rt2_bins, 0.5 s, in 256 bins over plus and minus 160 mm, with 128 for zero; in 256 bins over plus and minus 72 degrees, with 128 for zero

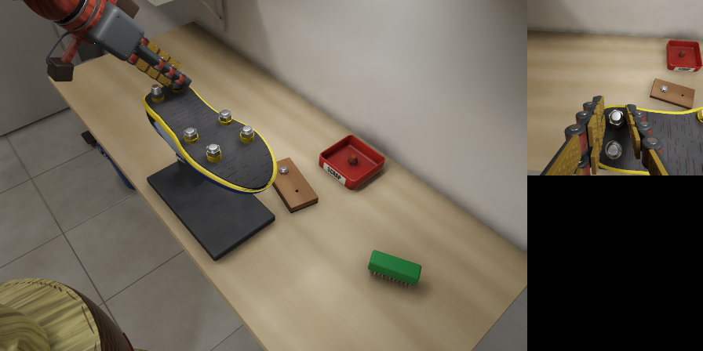R 464 147 245, 58 11 -81, 19 -98 0, 27. Camera 255 -395 632, 39 54 -75, 81 -59 -1

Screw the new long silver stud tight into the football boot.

0 127 128 127 128 128 104 232
